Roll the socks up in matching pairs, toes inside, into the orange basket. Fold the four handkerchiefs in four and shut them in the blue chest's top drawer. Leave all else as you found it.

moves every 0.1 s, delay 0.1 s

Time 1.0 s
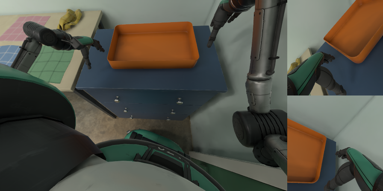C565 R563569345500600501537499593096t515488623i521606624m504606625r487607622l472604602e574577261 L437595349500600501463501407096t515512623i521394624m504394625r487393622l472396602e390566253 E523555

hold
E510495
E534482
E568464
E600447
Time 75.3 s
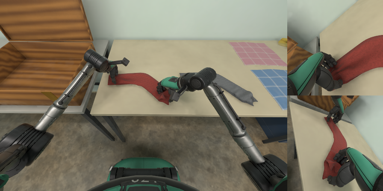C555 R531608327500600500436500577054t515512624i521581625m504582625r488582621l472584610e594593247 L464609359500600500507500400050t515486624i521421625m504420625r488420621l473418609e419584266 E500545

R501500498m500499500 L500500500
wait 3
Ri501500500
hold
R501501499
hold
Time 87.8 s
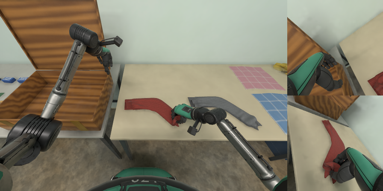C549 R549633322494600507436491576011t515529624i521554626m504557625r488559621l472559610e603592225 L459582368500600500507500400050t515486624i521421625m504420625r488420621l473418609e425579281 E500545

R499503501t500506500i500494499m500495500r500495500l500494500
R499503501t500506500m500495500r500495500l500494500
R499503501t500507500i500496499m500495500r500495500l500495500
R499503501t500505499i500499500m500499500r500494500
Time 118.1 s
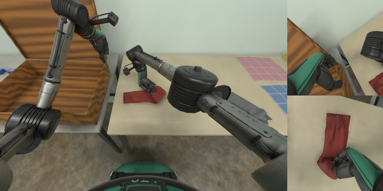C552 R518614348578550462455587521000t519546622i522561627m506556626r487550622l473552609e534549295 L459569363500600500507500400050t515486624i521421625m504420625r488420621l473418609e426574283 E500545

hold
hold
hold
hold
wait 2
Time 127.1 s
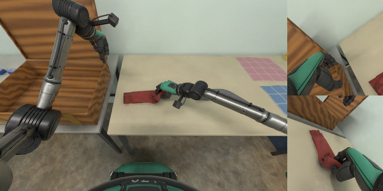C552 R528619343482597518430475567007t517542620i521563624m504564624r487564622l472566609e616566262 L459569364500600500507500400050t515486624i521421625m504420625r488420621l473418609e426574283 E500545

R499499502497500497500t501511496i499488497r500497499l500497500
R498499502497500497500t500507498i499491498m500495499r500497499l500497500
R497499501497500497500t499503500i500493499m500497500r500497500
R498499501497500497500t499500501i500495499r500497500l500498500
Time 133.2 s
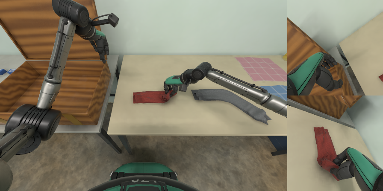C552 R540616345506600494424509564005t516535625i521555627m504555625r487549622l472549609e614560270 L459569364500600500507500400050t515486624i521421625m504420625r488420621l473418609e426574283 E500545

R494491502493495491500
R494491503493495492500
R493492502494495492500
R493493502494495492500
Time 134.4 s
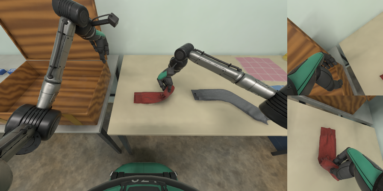C552 R536609346533592479422539548005t516535625i521555627m504555625r487548622l472549609e599557286 L459569364500600500507500400050t515486624i521421625m504420625r488420621l473418609e426574283 E500545

R490497500496492491500
R490497499496492491500
R490496499497492492500
R491497499497493492500
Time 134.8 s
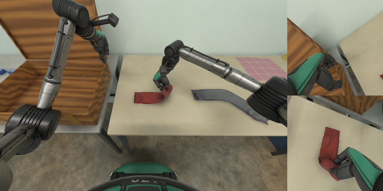C552 R533608346546586479422551537005t516535625i521555627m504554625r487548622l472549609e592555291 L459569364500600500507500400050t515486624i521421625m504420625r488420621l473418609e426574283 E500545

R491497499496493491500
R491498499496492491500
R490497499496492491500m500487494
R491498499497492491500
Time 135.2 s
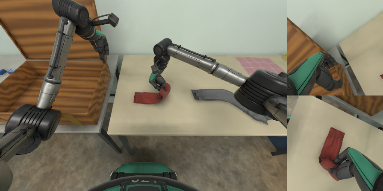C552 R529607346559579481426562526004t517535625i521555627m504554625r488548622l472549609e583553295 L459569364500600500507500400050t515486624i521421625m504420625r488420621l473418609e426574283 E500545

R491500498498493492500
R490502497498493492500
R490503497498493492500
R490503497498493491500
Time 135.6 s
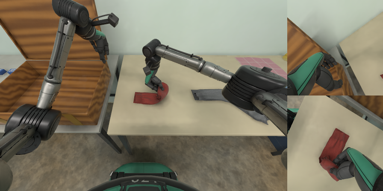C552 R526607345568571484431570517004t517535625i521555627m501553625r488547622l472549609e575552298 L459569364500600500507500400050t515486624i521421625m504420625r488420621l473418609e426574283 E500545

R490502497499493491500
R489502497499493492500
R490503497499492492500
R491504497498493492500
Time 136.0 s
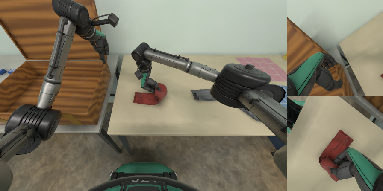C552 R522608344579561491440579508004t517535625i521555627m501553625r488547622l472549609e566551300 L459569364500600500507500400050t515486624i521421625m504420625r488420621l473418609e426574283 E500545

R491506497499495492500
R492509498500497493500
R494510498500497493500
R495509498499497493500
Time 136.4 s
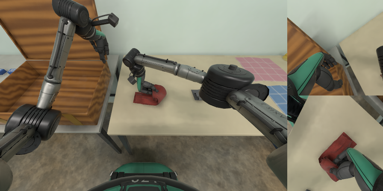C552 R519610343585552496448585504004t517535625i521555627m501553625r488547622l472549609e558552300 L459569364500600500507500400050t515486624i521421625m504420625r488420621l473418609e426574283 E500545

R496505499
hold
hold
hold
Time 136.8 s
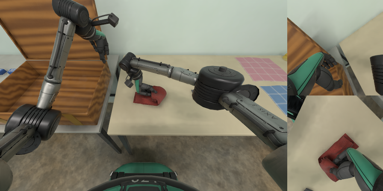C552 R518612343588547497453588501004t517535625i521555627m501553625r488547622l472549609e552552299 L459569364500600500507500400050t515486624i521421625m504420625r488420621l473418609e426574283 E500545

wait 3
R500499499
R500499499500500499500
hold
hold
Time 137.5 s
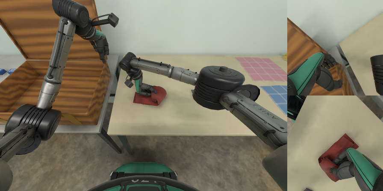C552 R518612343588547497453588502004t517535625i521555627m501553625r488547622l472549609e553552299 L459569364500600500507500400050t515486624i521421625m504420625r488420621l473418609e426574283 E500545

hold
R499502500500500502500e503498501
R498504501500501504500t505547473e504498501
R499503501500501504500t503536482i498480490m503493496r499505501l499504501
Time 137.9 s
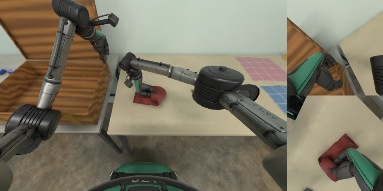C552 R517612343588547497453588502004t517535625i521555627m501553625r488547622l472549609e553552299 L459569364500600500507500400050t515486624i521421625m504420625r488420621l473418609e426575283 E500545

Rt499512495i499497497m502504499r499512501l499510501
R500500499500500502500t498494499i499510499m502512500r500516501l500516500
Rt497491499i498510499m501511500r501510499
R499500500500500502500t498490500i499509499m501509501r501508499l501506499
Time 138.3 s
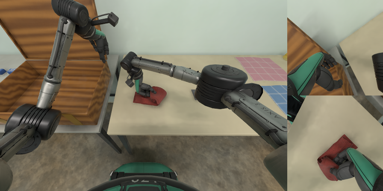C552 R517613343586552497448586502009t516535624i522560626m503560625r487558623l471559610e554552299 L459569364500600500507500400050t515486624i521421625m504420625r488420621l473418609e426574283 E500545

Ri499504499m501503500l501505500
R499499500500500502500t500499500i500501500
R499499500500500502500t500499500i500501500m500501500r500503500l500505500
R496499500500500505500
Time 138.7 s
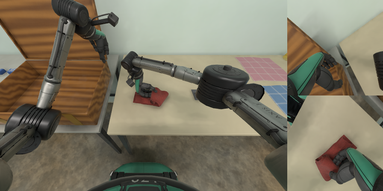C552 R516613343585553497447585502026t515526624i520568625m504567625r488566622l472567609e555552299 L459569364500600500507500400050t515486624i521421625m504420625r488420621l473418609e426574283 E500545

R492499500501500508500
R491498500501500509500
R491498501500500510500
R490498501500500510500
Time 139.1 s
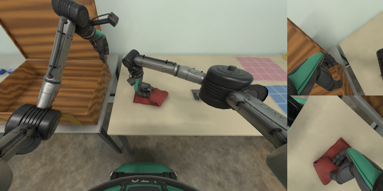C552 R513613343579562497438579502028t515526624i521568625m504568625r488568622l472571609e558552299 L459569364500600500507500400050t515486624i521421625m504420625r488420621l473418609e426574283 E500545

R491497501501500509500t500496500i500503500m500503500r500504500l500503500
R493494500501501509500t500494500i500506500m500506500r500507500l500506500
R495491500501501510500
R496489500500502511500r500503500
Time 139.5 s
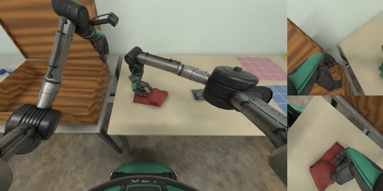C552 R510613344571571498429571503032t515524624i521570625m504570625r488571622l472573609e561553299 L459569364500600500507500400050t515486624i521421625m504420625r488420621l473418609e426574283 E500545

R496489501500502511500
R496489501500502510500
R497489500501502510500t500497500i500503500m500503500r500503500l500503500
R502489500501502511500t500491500i500508500m500508500r500508500l501506500
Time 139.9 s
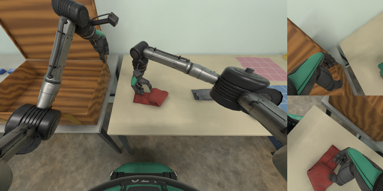C552 R507609344559581496419559505040t515520624i521574625m504574625r488575622l472577609e567553299 L459569364500600500507500400050t515486624i521421625m504420625r488420621l473418609e426574283 E500545

R509489499501502513500t500487500i500512500m500512500r500512500l501512500
R513488499502503514500
R514488499502503514500
R513488499502503513500
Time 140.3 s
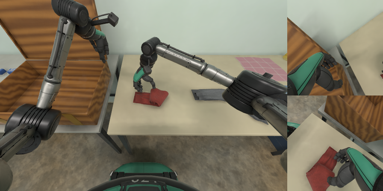C552 R509604344541591497409541509062t514508624i521586625m504586625r488586622l473589609e578555296 L459569364500600500507500400050t515486624i521421625m504420625r488420621l473418609e426574283 E500545

R513489499502503513500
R512489499501503514500e527502487
R513489499501503514500
R513489499501503513500
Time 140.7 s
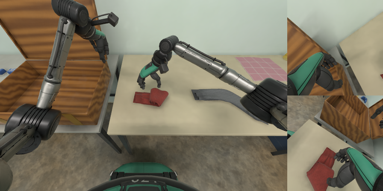C552 R514599343522598498403522514066t515506624i521587625m504587625r488588622l473588609e591557291 L459569364500600500507500400050t515486624i521421625m504420625r488420621l473418609e426574283 E500545

R512490499502503512500
R507493500501502508500
R503497500
hold
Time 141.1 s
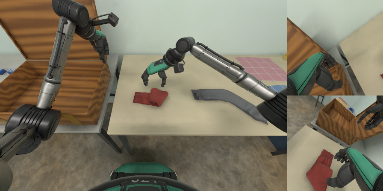C552 R517595343505600500402505518066t515506624i521587625m504587625r488588622l473588609e599559285 L459569364500600500507500400050t515486624i521421625m504420625r488420621l473418609e426574283 E500545

hold
R505505497501502504500
R510510493502503509500
R513512492503504511500
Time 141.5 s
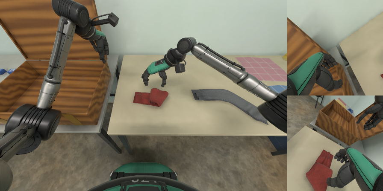C552 R518596343503600500402503519066t515506624i521587625m504587625r488588622l473588609e601559284 L459569364500600500507500400050t515486624i521421625m504420625r488420621l473418609e426574283 E500545

R514512492503505511500
R513512493503505511500
R513512493503505511500
R512512492502504511500
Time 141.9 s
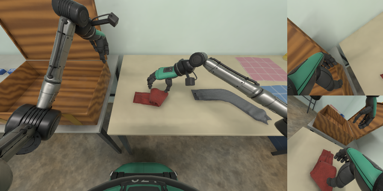C552 R523601340487599504404486525066t515506624i521587625m504587625r488588622l473588609e610564273 L459569364500600500507500400050t515486624i521421625m504420625r488420621l473418609e426574283 E500545

R512513493502504510500
R508515496502503506500
R503517498
R500518499
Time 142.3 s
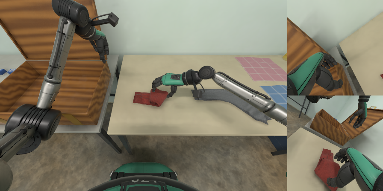C552 R527606338474596508408473529066t515506624i521587625m504587625r488588622l473588609e615566264 L459569364500600500507500400050t515486624i521421625m504420625r488420621l473418609e426574283 E500545

R499518500
R499518500
R500517499
R500511499
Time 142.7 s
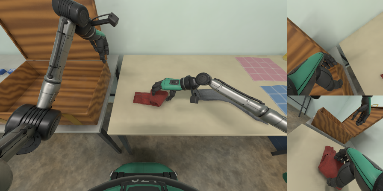C552 R527614337474596508408472529066t515506624i521587625m504587625r488588622l473588609e614569263 L459569364500600500507500400050t515486624i521421625m504420625r488420621l473418609e426574283 E500545

hold
R500499500
hold
hold
